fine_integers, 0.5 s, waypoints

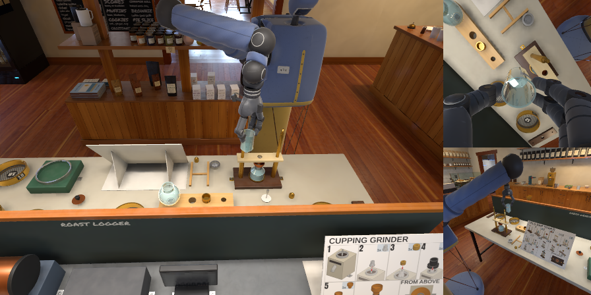R 703 -340 1158, 1 0 -100, -72 69 -1, 46, tips 0 -34 176, 15 35 178, -15 35 178. Base. Camera 1480 -507 1763, -76 6 -65, 7 100 1
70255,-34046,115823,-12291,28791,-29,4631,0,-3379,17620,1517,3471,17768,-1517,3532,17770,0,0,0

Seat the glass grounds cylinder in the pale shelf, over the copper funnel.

63926,-26269,119217,-12338,28868,67,3190,0,-1408,17023,1517,1907,17380,-1517,1957,17370,-4,-1,3
